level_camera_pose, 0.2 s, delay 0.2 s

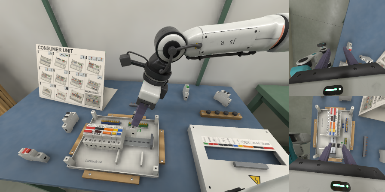R -25 330 258, -31 95 -1, 17 7 98, 44. L -424 310 86, 0 100 0, -28 0 96, 55. Base. Camera 473, 0 67 75, 100 0 0
R494582314469595499517507598044 L394577272500600500472500596055 B500500500

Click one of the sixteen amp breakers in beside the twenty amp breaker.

R485594310469595496509507599034
